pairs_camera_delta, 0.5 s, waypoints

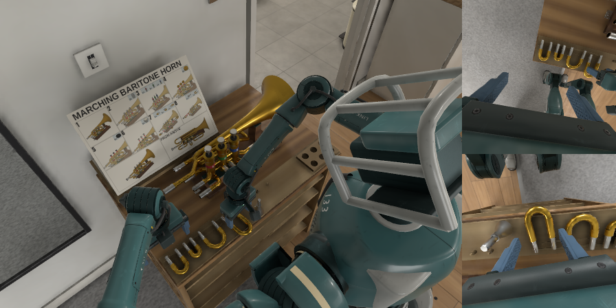R 25 196 1085, 4 61 79, -68 60 -43, 71. L -160 220 831, 3 60 80, 77 -53 36, 110. Base. Camera 1037, -3 -60 -80

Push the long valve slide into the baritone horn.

R: position x=-1 y=+25 z=+30 rotation rx=+0.0 ry=-0.6 rz=+0.5 | L: position x=+0 y=+0 z=+0 | base forward=+0 left=+0 turn_left=+0.0
